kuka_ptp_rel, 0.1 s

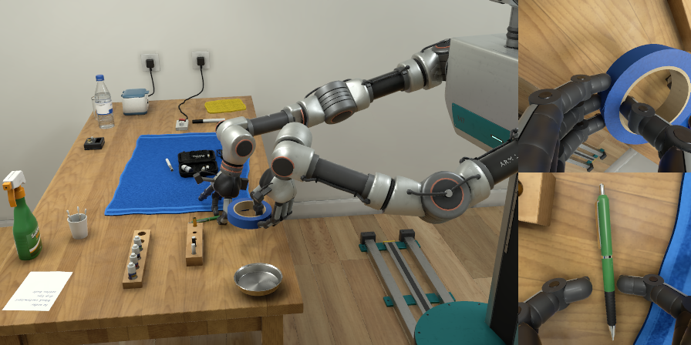R joints 72 4 -46 21 -141 70 -83, 814 -165 3, 30 -3 -96, 8 -99 6, 21, tips 0 -20 129, 23 102 130, 0 18 131, -23 103 129. L joints 63 6 -38 56 -132 89 -25, 723 25 91, 21 -29 -93, 54 -76 36, 14, tips 0 22 145, 23 -3 146, 0 -9 147, -23 -4 145. Torso joints 599. Base. Camera 1040 1215 769, -22 -88 -41, -97 26 -3

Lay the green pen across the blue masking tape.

R: PTP_REL {A1 -0.01, A2 0.02, A3 -0.01, A4 0.06, A5 0.00, A6 0.03, A7 0.03}
L: GRIP(0.2)
